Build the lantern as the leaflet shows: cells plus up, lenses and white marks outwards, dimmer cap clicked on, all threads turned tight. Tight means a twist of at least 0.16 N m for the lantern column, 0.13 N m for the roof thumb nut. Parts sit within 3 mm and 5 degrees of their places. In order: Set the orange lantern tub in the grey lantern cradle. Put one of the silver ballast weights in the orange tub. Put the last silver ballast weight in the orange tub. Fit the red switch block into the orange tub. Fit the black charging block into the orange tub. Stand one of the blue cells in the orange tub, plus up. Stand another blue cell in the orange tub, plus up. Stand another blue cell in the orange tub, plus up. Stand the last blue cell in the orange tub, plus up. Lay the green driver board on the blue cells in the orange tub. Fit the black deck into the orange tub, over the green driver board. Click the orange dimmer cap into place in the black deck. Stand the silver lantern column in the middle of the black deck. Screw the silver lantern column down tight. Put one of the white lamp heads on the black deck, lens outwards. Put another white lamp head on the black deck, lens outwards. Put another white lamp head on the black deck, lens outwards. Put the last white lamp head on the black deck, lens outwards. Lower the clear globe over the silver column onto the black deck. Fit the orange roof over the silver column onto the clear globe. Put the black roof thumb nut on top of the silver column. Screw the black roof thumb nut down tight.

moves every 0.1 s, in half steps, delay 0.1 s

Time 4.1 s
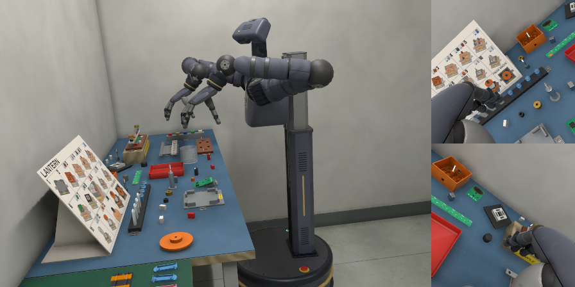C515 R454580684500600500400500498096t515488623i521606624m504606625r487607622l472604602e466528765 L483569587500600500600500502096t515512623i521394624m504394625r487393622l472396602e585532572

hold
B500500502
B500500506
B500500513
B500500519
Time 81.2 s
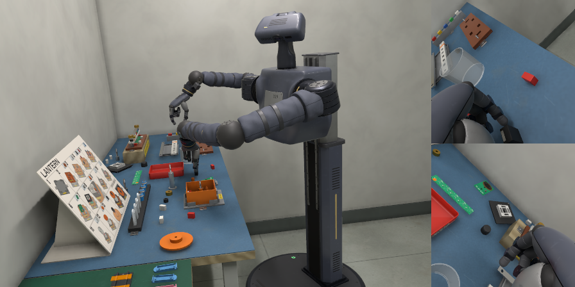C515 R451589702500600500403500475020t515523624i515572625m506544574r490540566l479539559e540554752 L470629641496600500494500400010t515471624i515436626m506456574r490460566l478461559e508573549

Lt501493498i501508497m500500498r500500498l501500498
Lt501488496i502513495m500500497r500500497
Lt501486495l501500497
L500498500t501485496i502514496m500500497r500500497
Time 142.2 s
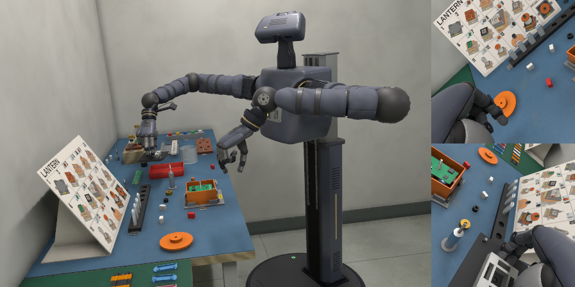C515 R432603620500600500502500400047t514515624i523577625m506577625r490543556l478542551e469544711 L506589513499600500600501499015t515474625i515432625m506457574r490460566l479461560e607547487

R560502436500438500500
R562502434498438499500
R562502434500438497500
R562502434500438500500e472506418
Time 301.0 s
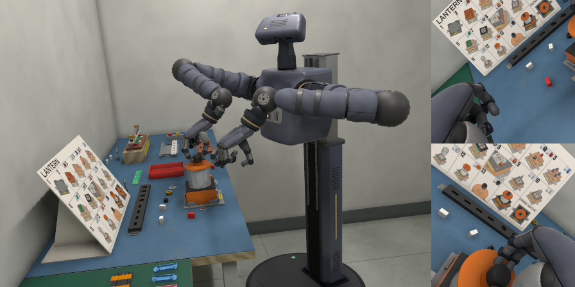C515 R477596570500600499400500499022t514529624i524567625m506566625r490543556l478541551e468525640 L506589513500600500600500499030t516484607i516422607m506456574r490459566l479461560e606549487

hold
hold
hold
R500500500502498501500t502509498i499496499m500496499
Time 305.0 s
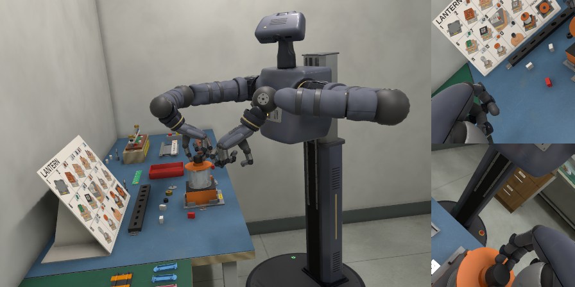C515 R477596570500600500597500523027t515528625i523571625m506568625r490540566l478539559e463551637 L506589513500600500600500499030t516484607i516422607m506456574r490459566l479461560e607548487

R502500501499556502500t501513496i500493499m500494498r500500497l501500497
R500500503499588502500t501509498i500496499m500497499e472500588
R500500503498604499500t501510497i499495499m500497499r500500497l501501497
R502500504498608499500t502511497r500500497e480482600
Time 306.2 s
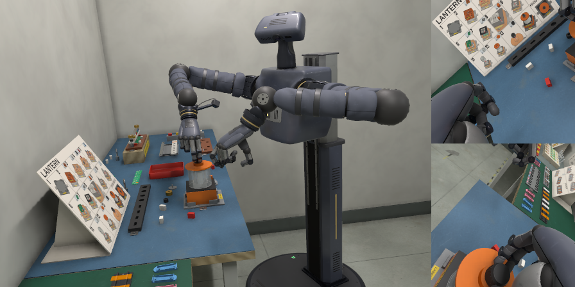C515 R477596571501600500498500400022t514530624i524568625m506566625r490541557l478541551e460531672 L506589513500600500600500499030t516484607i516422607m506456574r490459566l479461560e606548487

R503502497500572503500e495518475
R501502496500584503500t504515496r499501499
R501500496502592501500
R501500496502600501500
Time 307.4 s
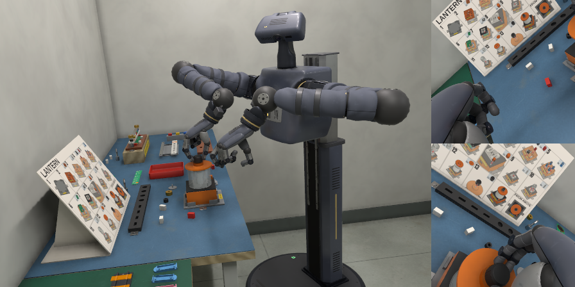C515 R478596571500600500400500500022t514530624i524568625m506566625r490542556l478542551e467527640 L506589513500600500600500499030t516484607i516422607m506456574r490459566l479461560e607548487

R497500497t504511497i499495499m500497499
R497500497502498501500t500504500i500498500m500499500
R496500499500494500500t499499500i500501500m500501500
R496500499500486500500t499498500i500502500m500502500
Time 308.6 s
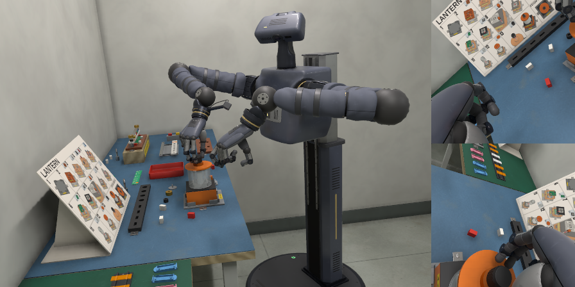C515 R478596571500600501461501408038t515520624i524574625m506574625r490541563l478539556e460529667 L506589513500600500600500499030t516484607i516422607m506456574r490459566l479461560e607548487

R497498500498424499500r500500502
R496498499498428499500r500500502l501500502
R497500500498428499500l500500502e492532506
R498502499498426499500r500499501
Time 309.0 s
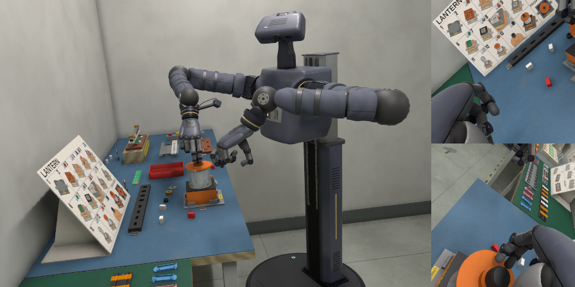C515 R477596571500600501516501401039t515520624i524574625m506574625r490541565l479539559e459534672 L506589513500600500600500499030t516484607i516422607m506456574r490459566l479461560e607548487

R498500499498426499500r500499501
R500500500500418500500
R498500499500404500500e498546439
R498502499500394500500
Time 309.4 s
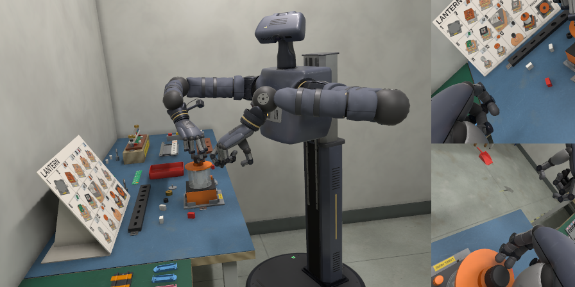C515 R477596571500600500570500429039t515520624i524574625m506574625r490540566l478539560e457546664 L506589513500600500600500499030t516484607i516422607m506456574r490459566l479461560e607548487

R500500497500390500500
R501500498502390501500e522512397
R501500498500390503500
R500500500500406503500e531494409
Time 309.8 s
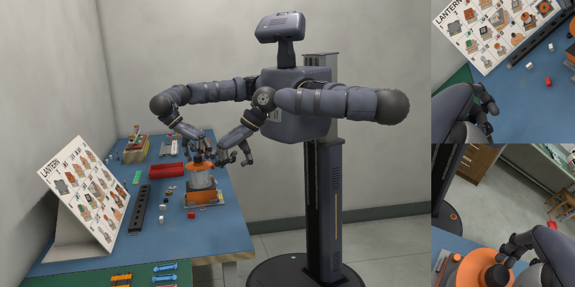C515 R477596570500600499600500503039t515520624i524574625m506574625r490540566l478539560e461550643 L506589513500600500600500499030t516484607i516422607m506456574r490459566l479461560e606548487

R500500500502448501500
hold
R499500502502498501500
hold
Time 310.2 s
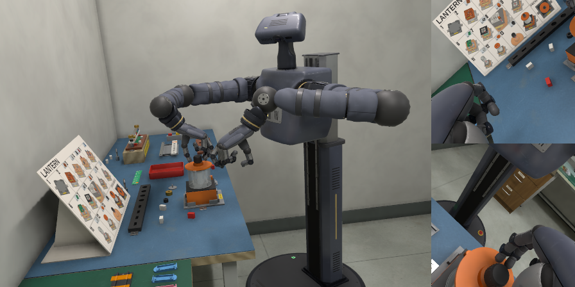C515 R477596570501600500597500526039t515520624i524574625m506574625r490540566l478539560e464550637 L506589513500600500600500499030t516484607i516422607m506456574r490459566l479461560e606548487

hold
R500500500t500507500i500493500m500494500
Rt500503500i500497500m500497500
Rt501507499i499497499m500498499r500500499l501500499
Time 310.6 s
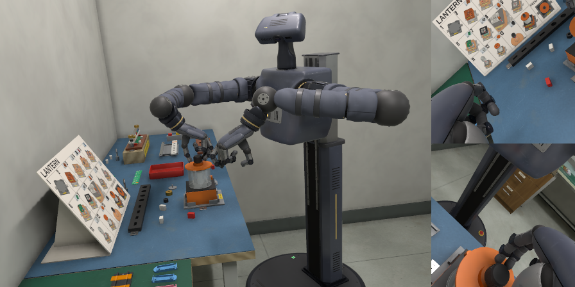C515 R477596570500600500597500526031t515524624i524570626m506570625r490540566l478539560e464550637 L506589513500600500600500499030t516484607i516422607m506456574r490459566l479461560e606548487

R499500502t500504500i500494500m500496500r501500500l501500500
R499500502i500495500r500500501
Rt500502501i500501500r500500501
Rt500499500m500496500
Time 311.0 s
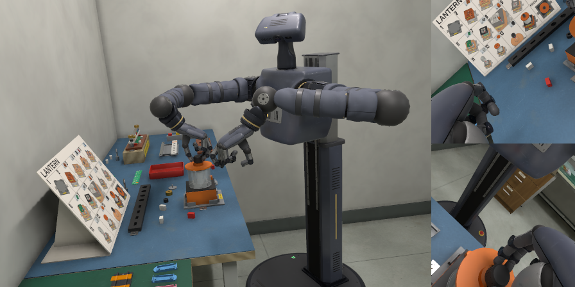C515 R477596570500600500597500526025t515527625i524568626m506567625r490540566l479539559e464550637 L506589513500600500600500499030t516484607i516422607m506456574r490459566l479461560e606548487

Rt500505499i499494499m500498500r500500499
Rt501511497i499491499m500496498r500500497l500500498
Rt501510498
R500500500500506500500t501511497i499492498m500495498r500500497l501500497
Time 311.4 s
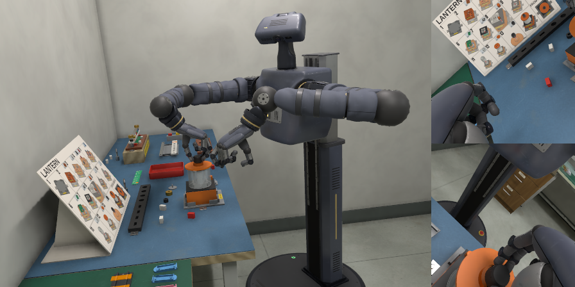C515 R477596570500600500597500526023t515529624i524567626m506566625r490540564l479539558e464550637 L506589513500600500600500499030t516484607i516422607m506456574r490459566l479461560e606548487

R499502502500520500500r500500497
R499502502500542500500r500500497l501501497
R499502502499574502500i499492498r500500497e476498568
R499502502499600502500t502513496i499491498m500494498r500500497l500500498
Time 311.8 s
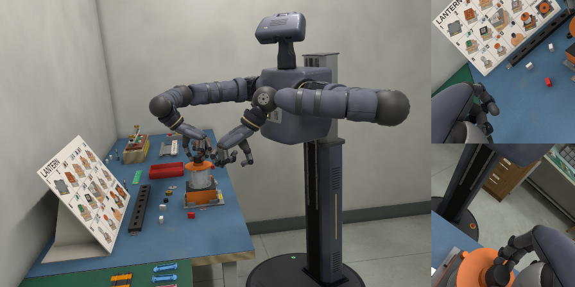C515 R477596570499600500600501493023t514529624i524567626m506566625r490540561l479540555e461550645 L506589513500600500600500499030t516484607i516422607m506456574r490459566l479461560e606549487

R499500502500608500500t502515496r500500497l500500498e478486603
R499500502498608499500i499490498m499493498l500500498
R502500501497608500500t503515496r500501498l500501498e493462587
R502500501497602500500i498490497e503434569
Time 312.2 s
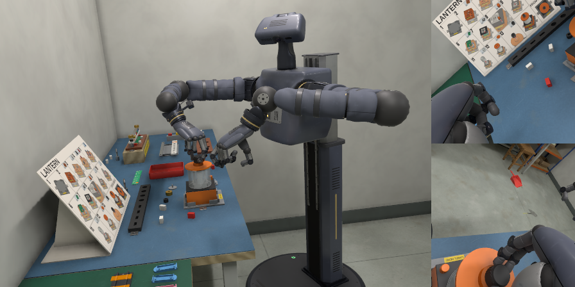C515 R477596571499600501564501423022t514529624i524566626m506565625r491540558l479540552e457545666 L506589513500600500600500499030t516484607i516422607m506456574r490459566l479461560e606548487

R502500501498586499500
R503500500498572499500t503516495m500495498r499501499l500501499e515426520
R501500498500568500500
R503500500500566500500
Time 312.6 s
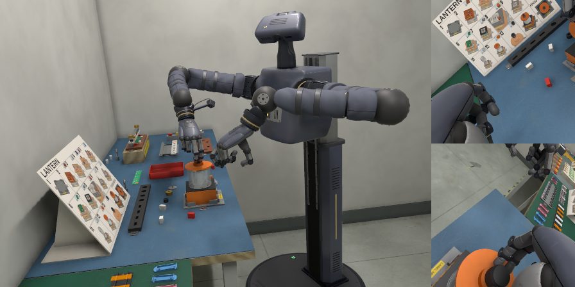C515 R477596571500600500517500402022t514528624i523566625m506565625r490541557l479541551e459533671 L506589513500600500600500499030t516484607i516422607m506456574r490459566l479461560e607548487

R503500500500566500500t503512497i499494498m500498499r500502499l500501500e512466489
R503502500500564500500t503513496i499493498m500497499e497508487
R501502498500574500500t504515496i499492498m500496499e487542474
R501500498500592500500t504517495i499491498m500495498e488542454
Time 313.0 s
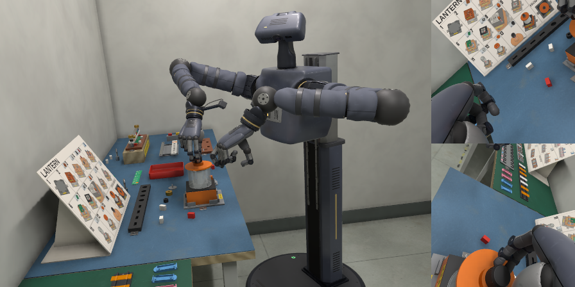C515 R477596571500600500462500408022t514528624i523566625m506565625r490543556l478542551e461528668 L506589513500600500600500499030t516484607i516422607m506456574r490459566l479461560e606548487

R501500496500604500500
R502500494500608500500
R501500496502610501500e526488392
R501502498502612501500e536480393
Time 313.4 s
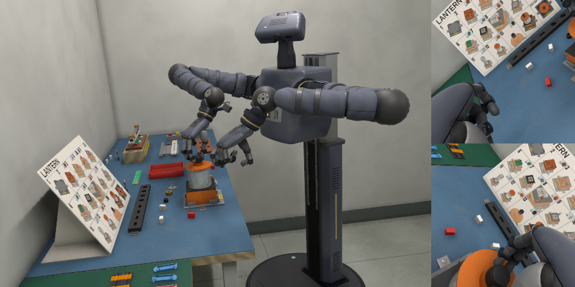C515 R478596571501600499412500453022t514528624i524566625m506565624r490543556l478542551e461530656 L506589513500600500600500499030t516484607i516422607m506456574r490459566l479461560e606548487

R501500498502586501500
R501500498502542501500
R500502500503512500500
R499502502
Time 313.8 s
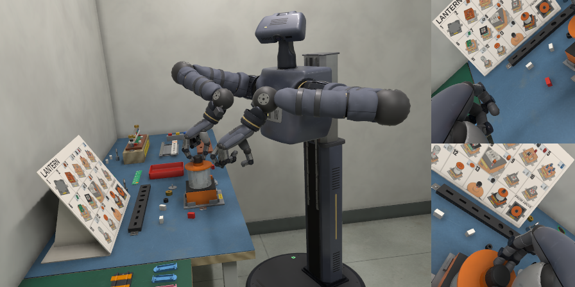C515 R478596570499600499400499500022t514528624i524566626m506565624r490543556l478542551e467527640 L506589513500600500600500499030t516484607i516422607m506456574r490459566l479461560e606548487

hold
hold
R498500499501498498500t502508498i499495499m500498499
R498500499501494498500t501500500i500500501m500499500
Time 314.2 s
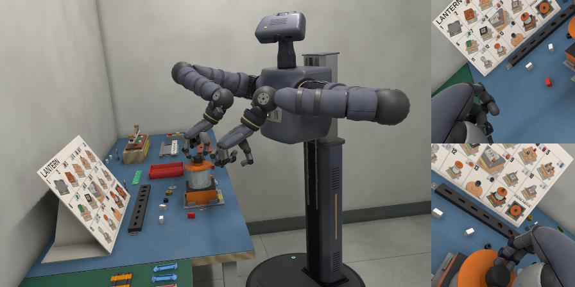C515 R478596571499600499400499499023t514528624i524566626m506565624r490543556l478542551e467527640 L506589513500600500600500499030t516484607i516422607m506456574r490459566l479461560e607548487

R500500500501488498500t500499500i500502500m500502500
R500500500501476498500t500498500i500503500m500503500e496494517
R500502500501442498500t500497500i500504499m500504500
R499500502502410501500t501494500i500506500m500506500r500499502l500499501e474504579
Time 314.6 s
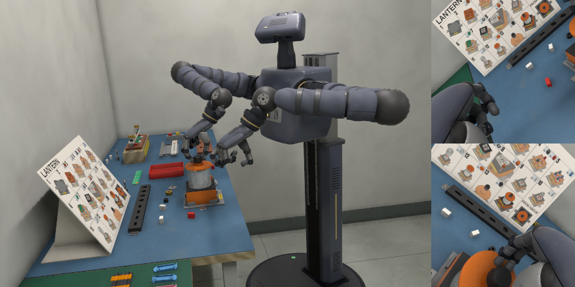C515 R478596570500600500403500476029t514525624i524569626m506569625r490543556l478542551e465527646 L506589513500600500600500499030t516484607i516422607m506456574r490459566l479461560e607548487

R499500504500394500500r500497503l501498505
R499500504500392500500r500499505l500499503e476516602
R500500503500400500500r500499503l501498505e486510587
R500498500498412499500r500501504l500499504e495502563
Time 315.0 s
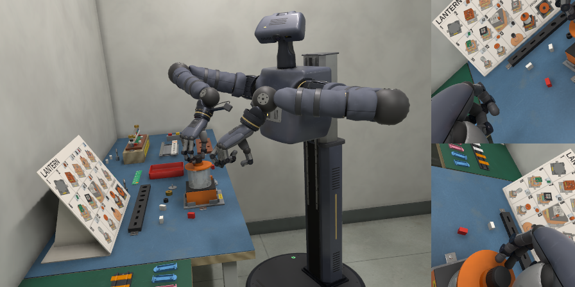C515 R477596571499600501440500420038t514520624i524574626m506573625r490541560l478541555e461529661 L506589513500600500600500499030t516484607i516422607m506456574r490459566l479461560e607548487

R500500500500418497500r500500504
R497500500498424499500l500500502
R497500500498428499500r500500502
R497498500498428499500r500500502l501500501e492532509
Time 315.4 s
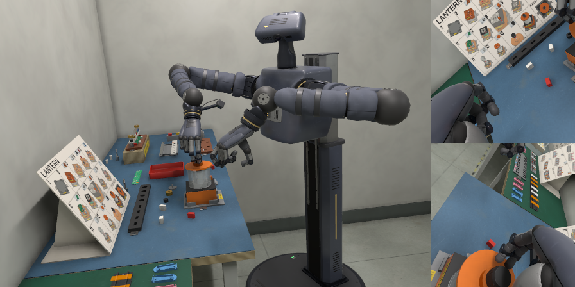C515 R477596571500600500502500400039t514520624i524574626m506573625r490541564l478539559e459533672 L506589513500600500600500499030t516484607i516422607m506456574r490459566l479461560e607548487

R498500499500426500500r500499501
R498500499500426500500r500499501
R500500500500418500500
R499500502500404500500e497552443
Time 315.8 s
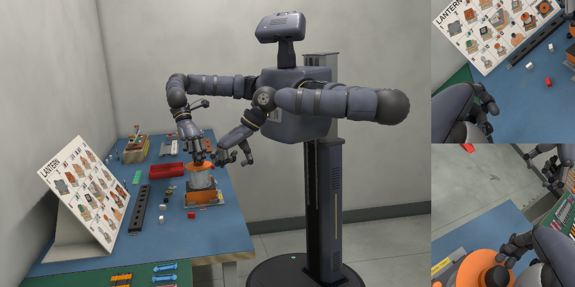C515 R477596571500600500556500417039t514520624i524574626m506573625r490540566l479539559e457544668 L506589513500600500600500499030t516484607i516422607m506456574r490459566l479461560e607548487

R500502500500394500500
R500500497500390500500e513524402
R500500497502390501500
R501500498502390501500e530498390
